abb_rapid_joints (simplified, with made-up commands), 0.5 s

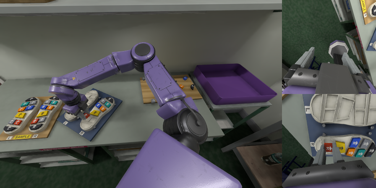R joints 112 33 65 97 80 91 11, 512 -119 925, 0 0 -100, 35 -94 0, 24. L joints 152 52 44 92 -16 -120 69, 484 333 1131, 0 0 -100, 0 -100 0, 94. Torso joints 703. Base. Head -54 48. Camera 96 -63 1417, 39 -54 -75, -81 -59 0
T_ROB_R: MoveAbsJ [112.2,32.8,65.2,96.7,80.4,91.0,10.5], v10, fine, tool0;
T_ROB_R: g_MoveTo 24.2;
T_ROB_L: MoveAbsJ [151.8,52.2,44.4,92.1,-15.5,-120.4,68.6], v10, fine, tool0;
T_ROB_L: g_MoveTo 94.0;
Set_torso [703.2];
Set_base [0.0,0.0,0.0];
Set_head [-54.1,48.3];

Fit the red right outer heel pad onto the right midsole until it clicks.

T_ROB_R: MoveAbsJ [111.1,32.4,65.0,96.5,79.9,89.7,11.5], v20, fine, tool0;
T_ROB_R: g_MoveTo 0.2;
